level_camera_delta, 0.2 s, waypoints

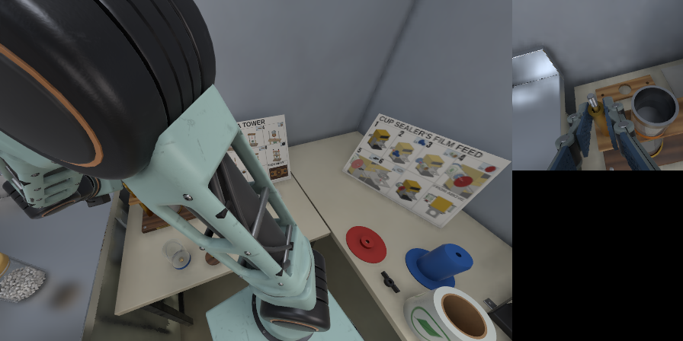R -419 430 386, -25 67 70, 94 -1 34, 19. Base. Camera 669, 0 71 70, 100 0 0

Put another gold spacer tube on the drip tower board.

R500500500500500500490 B500499500
